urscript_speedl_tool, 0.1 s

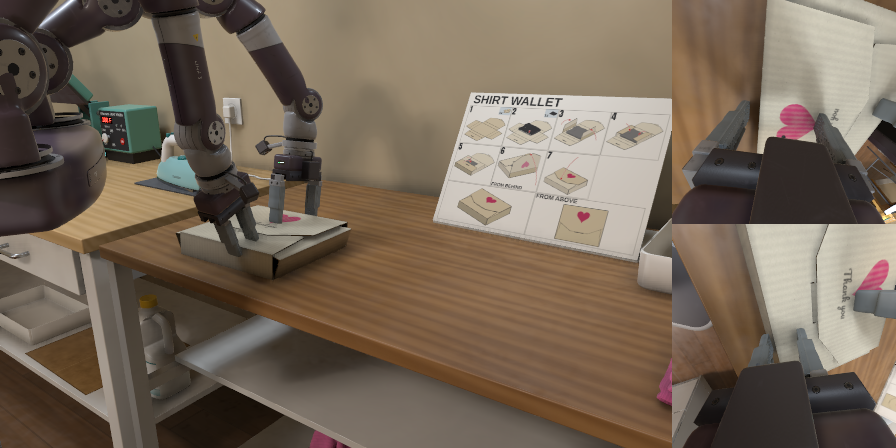R -184 345 1037, 18 94 30, 57 -35 74, 36. L -101 346 1189, -13 98 -16, -62 -21 -76, 94. Base. Camera 397, -1 29 96, 100 4 0

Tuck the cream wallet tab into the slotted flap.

speedl(in_tool([0.000, 0.000, 0.000, 0.00, 0.00, 0.00]), a=5) # right
rq_move(157) # right
speedl(in_tool([-0.004, -0.004, 0.003, 0.00, 0.00, 0.00]), a=5) # left
rq_move(0) # left
set_base([0.000, 0.000, 0.00])
